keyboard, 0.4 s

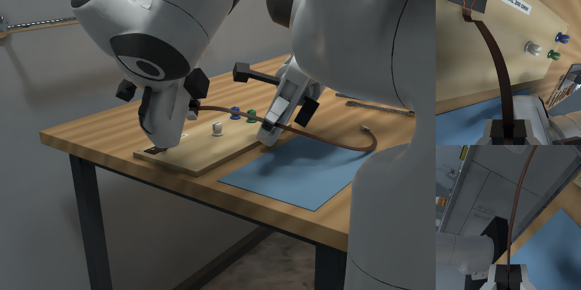R 75 252 756, -51 33 -79, -26 82 51, 1. L -53 233 790, 38 74 56, 21 -65 73, 7. Camera 341, -1 36 93, 100 4 0

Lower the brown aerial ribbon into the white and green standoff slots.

R> x1 L> z19
